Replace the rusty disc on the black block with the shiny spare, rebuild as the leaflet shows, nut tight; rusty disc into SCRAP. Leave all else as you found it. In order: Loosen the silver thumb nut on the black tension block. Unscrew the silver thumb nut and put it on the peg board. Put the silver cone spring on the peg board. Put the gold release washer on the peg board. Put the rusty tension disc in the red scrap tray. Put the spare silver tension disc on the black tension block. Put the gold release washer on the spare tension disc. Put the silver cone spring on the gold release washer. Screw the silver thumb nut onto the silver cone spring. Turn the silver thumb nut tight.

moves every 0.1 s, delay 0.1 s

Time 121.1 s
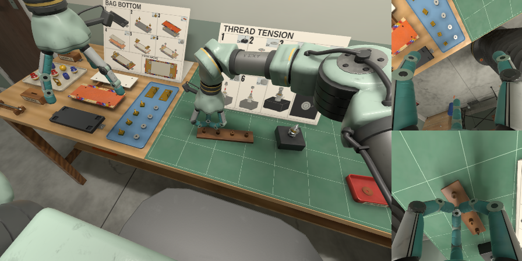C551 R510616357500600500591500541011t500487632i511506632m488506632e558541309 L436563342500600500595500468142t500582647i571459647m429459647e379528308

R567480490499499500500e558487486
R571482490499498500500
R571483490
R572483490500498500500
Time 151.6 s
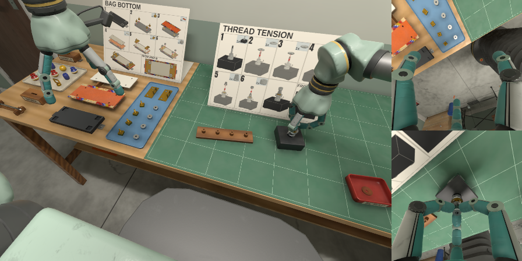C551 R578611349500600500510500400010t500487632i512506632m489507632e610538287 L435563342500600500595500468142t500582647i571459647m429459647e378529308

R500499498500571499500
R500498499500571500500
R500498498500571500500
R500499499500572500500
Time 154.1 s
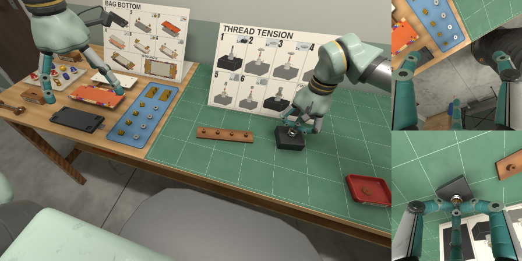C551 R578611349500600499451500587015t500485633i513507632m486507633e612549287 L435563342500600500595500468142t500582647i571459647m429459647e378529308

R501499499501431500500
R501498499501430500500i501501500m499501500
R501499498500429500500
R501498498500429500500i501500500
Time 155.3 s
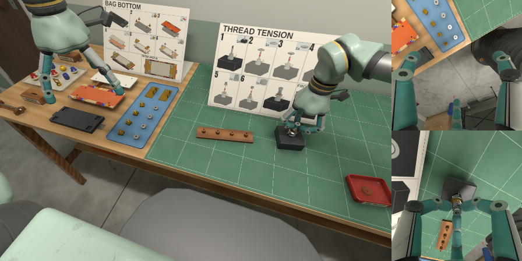C551 R578611349500600500472500404020t500482633i516509632m485509633e610539287 L436563342500600500595500468142t500582647i571459647m429459647e379529308

R501498499501429500500
R501499499500429500500
R501499498500429500500
R501499498500429500500
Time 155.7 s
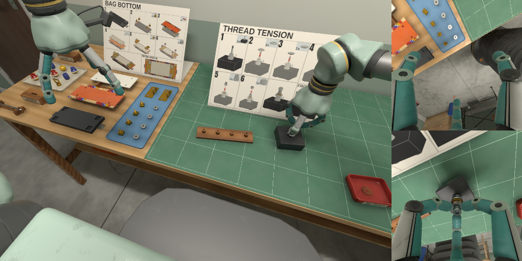C551 R578611349500600500549500413020t500482633i516509632m485509633e610537287 L436563342500600500595500468142t500582647i571459647m429459647e379529308

R501498498500429500500
R500499499500429501500
R500499499500428501500
R500499499500429500500
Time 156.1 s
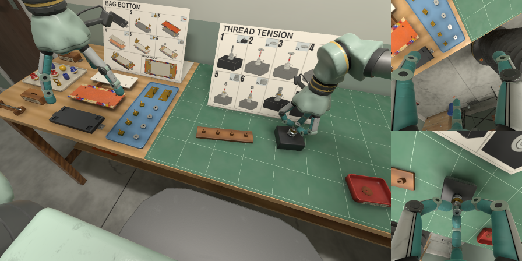C551 R578611349500600500596500473020t500482633i516509632m484509633e609535287 L436563342500600500595500468142t500582647i571459647m429459647e379529308

R500499499500429500500
R500498499500429500500
R501499498500429500500
R501499498500429501500
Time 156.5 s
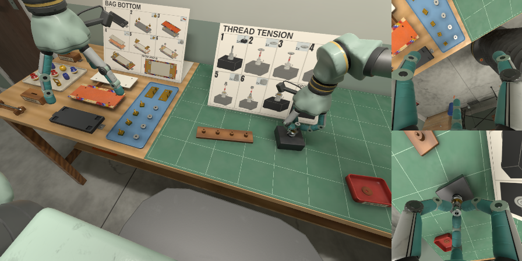C551 R578611349500600500587500550020t500482633i516509632m484509633e608533288 L436563342500600500595500468142t500582647i571459647m429459647e379529308

R501499498500430501500
R501499499500439500500
R500498499500452500500
R500498499500470500500
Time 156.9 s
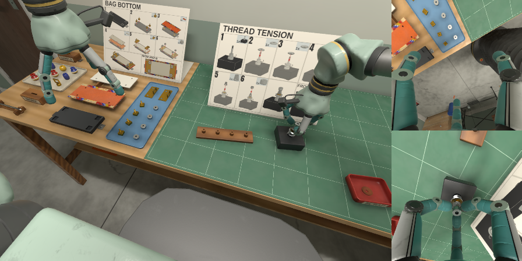C551 R578611349500600500530500595020t500482633i516509632m484509633e608532288 L436563342500600500595500468142t500582647i571459647m429459647e379529308

hold
hold
hold
hold
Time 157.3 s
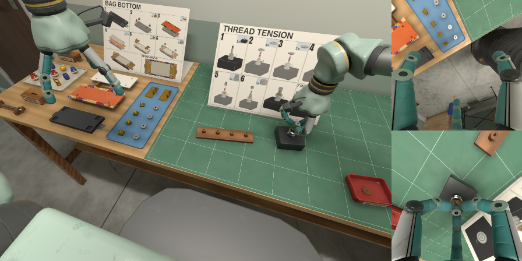C551 R578611349500600500512500599020t500482633i516509632m484509633e608532288 L436563342500600500595500468142t500582647i571459647m429459647e379529308

hold
hold
R501500498
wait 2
Rt500505500i496498500m505497500
hold
Rt500505500i496498500
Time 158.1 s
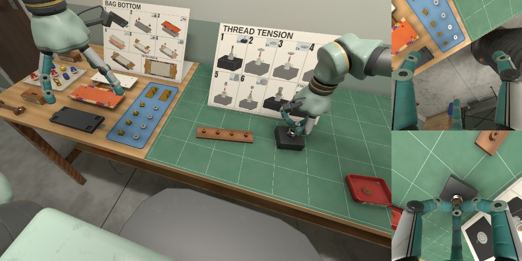C551 R578611349500600500512500599016t500484633i514508633m486508633e608532288 L436563342500600500595500468142t500582647i571459647m429459647e379529308

Rt500499500i496498500m501499499
Rt500502498i496498497m504497496
Rt500505496i493496494m509495493
Ri493496494
Rm508496495
R500498498501505500500i494497496
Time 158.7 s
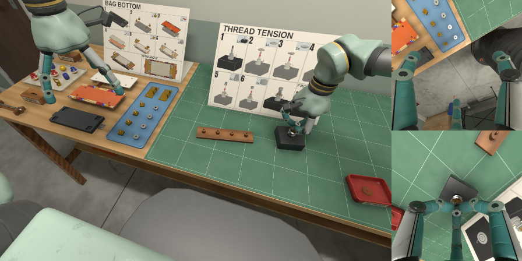C551 R578611349500600499512501599011t500486632i512506632m489506632e608532288 L436563342500600500595500468142t500582647i571459647m429459647e379529308

R500498498501515500500
R500498498500530500500
R500498498500545500500
R500498498500556500500
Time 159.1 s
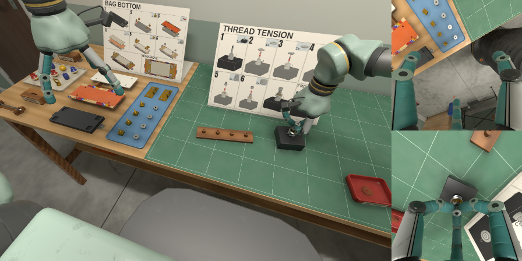C551 R578611349500600500525500597011t500487632i512506632m489507632e608532287 L436563342500600500595500468142t500582647i571459647m429459647e378529308

R500498498500562500500i493497495m507494495
R500498498500565500500t500505497i492496494m508494494
R501498499500566500500t500506496i490496493m509493493
R500498498501566500500i490495493m510493493
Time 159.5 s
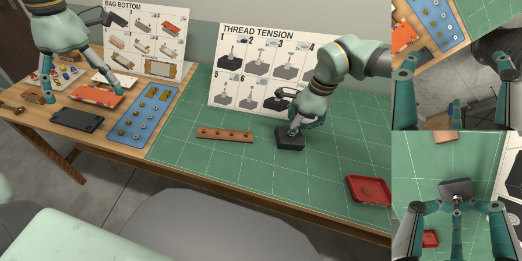C551 R578611349500600500578500562011t500487632i512506632m489507632e608533287 L436563342500600500595500468142t500582647i571459647m429459647e378529308

R500498498501566500500
R500498498500565500500
R500498498500565500500
R500498499500565500500
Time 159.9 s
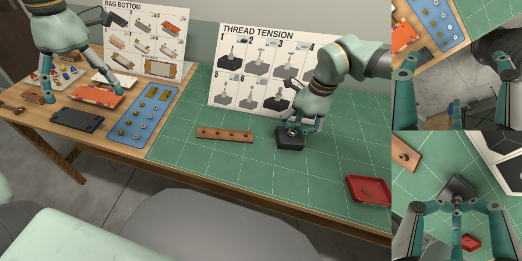C551 R578611349500600500600500494010t500487631i512506632m489506632e609535287 L436563342500600500595500468142t500582647i571459647m429459647e378529308

R500498499500566500500
R500498498500566500500
R500498498500566500500
R500498499500561500500
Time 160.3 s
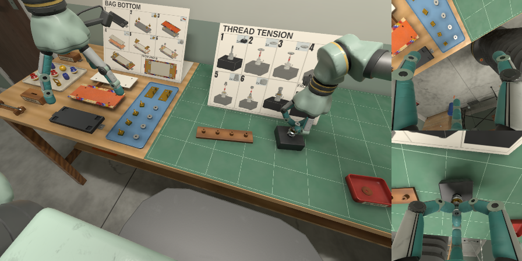C551 R578611349500600500570500429010t500487631i512506632m489506632e609536287 L435563342500600500595500468142t500582647i571459647m429459647e378529308

R500498499500553499500
R501498499500545499500
R501498499500540500500
R501498499500539500500t500504498i493498496m506495495
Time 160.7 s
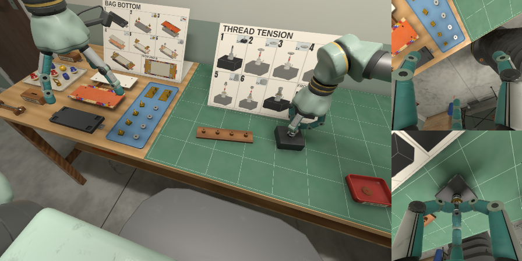C551 R578611349500600500515500401010t500487631i512506632m489506632e610538287 L435563342500600500595500468142t500582647i571459647m429459647e378529308

R501498498500539500500
R500498498500539500500
R500498498500538500500
R500498499500538500500
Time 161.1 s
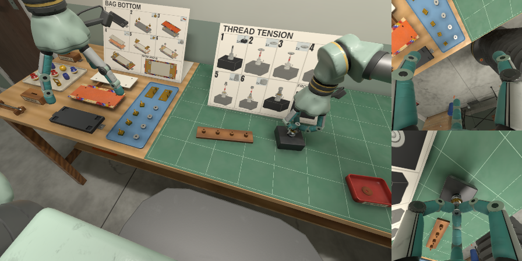C551 R578611349500600500472500404011t500487632i512506632m489507632e610539287 L436563342500600500595500468142t500582647i571459647m429459647e378529308

R501498499500538500500
R501498499500538500500
R501499498500538499500
R501499498500538499500
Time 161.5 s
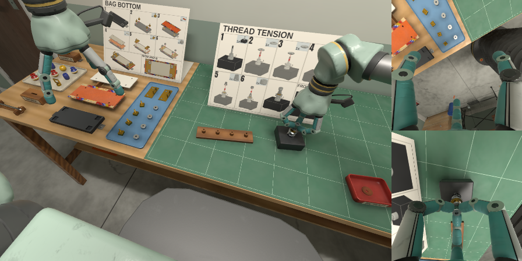C551 R578611349500600500435499424011t500487632i512506632m489507632e611541287 L436563342500600500595500468142t500582647i571459647m429459647e378529308

R501498498500538500500
R501498498500538500500
R501498498500538500500t500505497i492498495m506493495
R501499498500539500500t500506496i491497494m507491494
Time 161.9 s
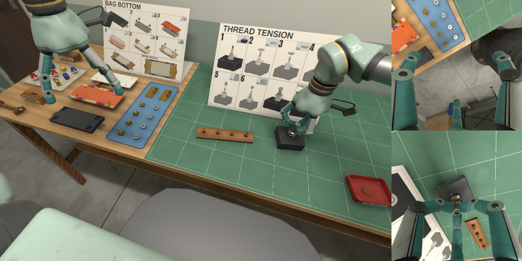C551 R578611349500600500410500457010t500487632i512506632m490508632e611542287 L436563342500600500595500468142t500582647i571459647m429459647e379529308

R501499498500539500500i490497494m507490493
R501499498500534500500t500507495i490497493m508490492
R501498498500526500500t500507496
R500498498500519500500
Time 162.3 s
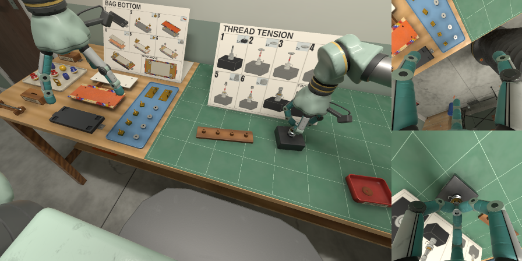C551 R578611349500600500400500498010t500487632i512506632m490507632e611544287 L436563342500600500595500468142t500582647i571459647m429459647e379529308

R500498498500515500500
R500498497500514500500
R500498497500513500500
R500498497500513500500t500506496i488499493m508492494
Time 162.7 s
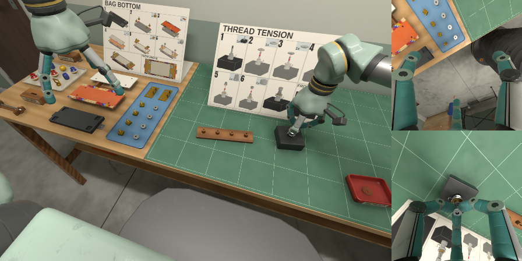C551 R578611349500600500402500518010t500487632i513505632m489506632e611544287 L436563342500600500595500468142t500582647i571459647m429459647e378529308

R500498498500513500500
R500498498500513500500
R500499498501512500500
R500499498501512500500
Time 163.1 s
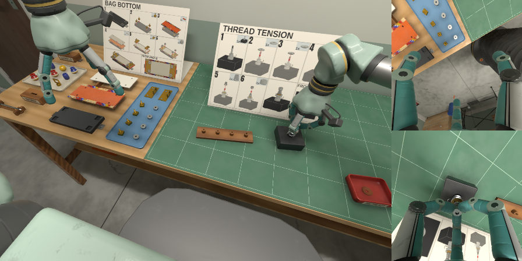C551 R578611349500600499405500532010t500487632i512505632m489507632e611545287 L435563341500600500595500468142t500582647i571459647m429459647e378529308

R500499498500512500500
R500499498500517500500
R500499499500497500500i488501494m508490492
hold
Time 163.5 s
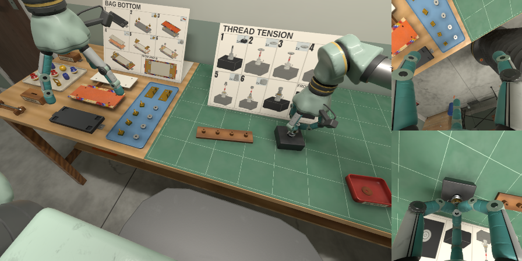C551 R578611349500600500411500545010t500487632i512504631m489507633e612546287 L435563342500600500595500468142t500582647i571459647m429459647e378529308

hold
hold
hold
R501498499t500504498i494500497m506495496
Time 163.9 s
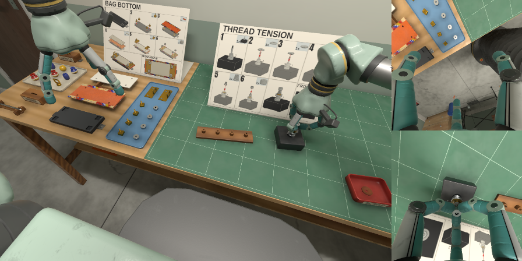C551 R578611349500600500408500539010t500487632i511505631m488506632e612545287 L436563342500600500595500468142t500582647i571459647m429459647e378529308

R501497499t500501500i499500500m501499500
R501494499t500499500i501501500m499500500
R500490499t500497500i502501500m498501500
R500484499t500496499i502502499m497501499
R500476498t500494500i505504499m494503499
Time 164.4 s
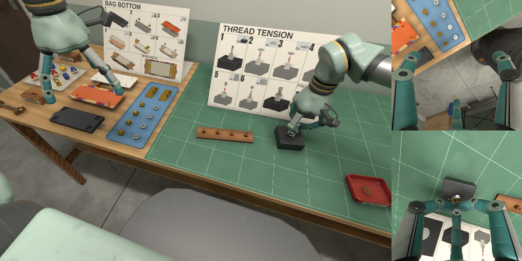C551 R578610349500600500408500539014t500485632i514506632m487507633e612545287 L436563342500600500595500468142t500582647i571459647m429459647e378529308

R502467495t500486501i512508500m488507500
R505457491t500484504i518512508m482511507
R509450483t500481512i519512514m481512513
R513446476t500473513i523514513m477514512
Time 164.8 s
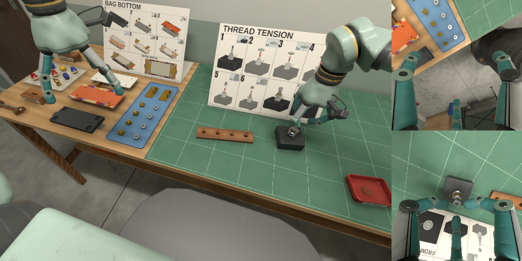C551 R579601348500600500408500539038t500472634i524513633m476513634e612539286 L436563342500600500595500468142t500582647i571459647m429459647e379529308

R514450472t500473509i524514507m476514507
R515457472t500472503i525515502m475515502
R512468476t500472501i523514501m475515501
R509477482t500477500i519511500m482511500
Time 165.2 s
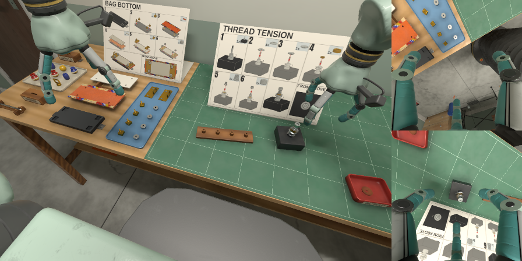C551 R583585341500600501408500539104t500441647i552530647m448530647e617529279 L436563342500600500595500468142t500582647i571459647m429459647e379529308

R506485488m489506500
R504490492
hold
hold
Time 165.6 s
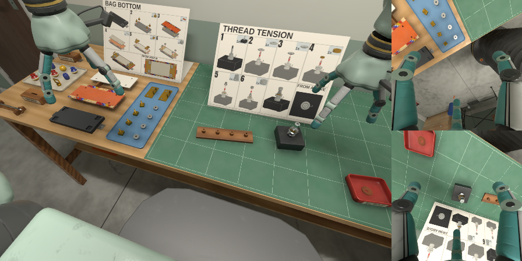C551 R585579336500600500408500539142t500418647i571541647m429541647e619526275 L436563342500600500595500468142t500582647i571459647m429459647e378529309

hold
hold
hold
hold
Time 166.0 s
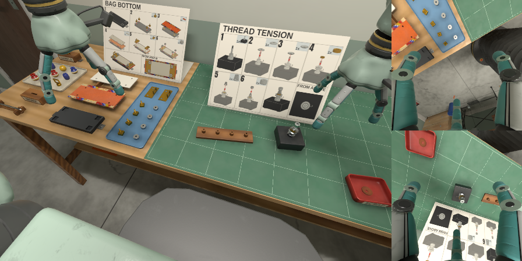C551 R585579336500600500408500539142t500417647i571541647m429541647e619525274 L436563342500600500595500468142t500582647i571459647m429459647e378529308

hold
hold
hold
hold
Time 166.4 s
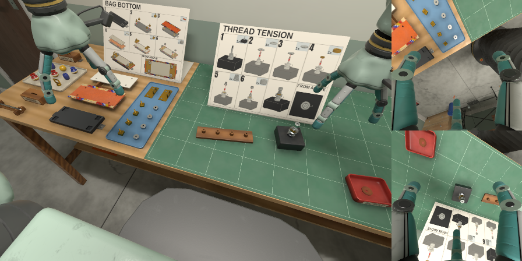C551 R585579336500600500408500539142t500417647i571541647m429541647e619525274 L436563342500600500595500468142t500582647i571459647m429459647e378529308

hold
hold
hold
hold
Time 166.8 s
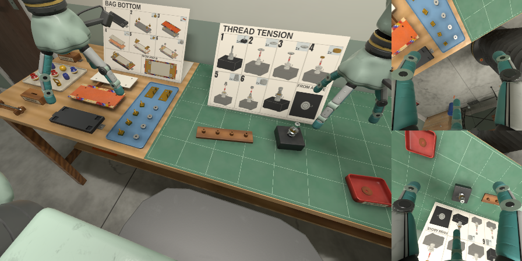C551 R585579336500600500408500539142t500417647i571541647m429541647e619525274 L436563342500600500595500468142t500582647i571459647m429459647e378529308

done
